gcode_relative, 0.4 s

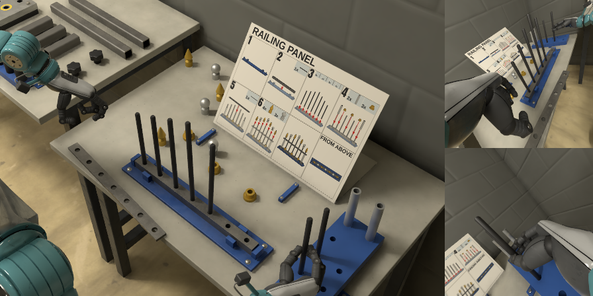R 549 -445 118, 87 49 -9, 49 -87 0, 6, tips 15 35 124, 24 56 125, 6 57 125. L 456 148 171, -15 -21 -97, -82 58 0, 23, tips 17 -20 107, 16 -74 108, 6 -43 74. Base. Camera -44 -760 1117, 51 47 -73, 67 -74 0

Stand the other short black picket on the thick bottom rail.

T1 G91 G1 X-0.6 Y2.9 Z44.4 A-0.2 B-0.1 C0.3 S0.0
T2 G91 G1 X0.0 Y0.0 Z0.0 A0.0 B0.0 C0.0 S23.3
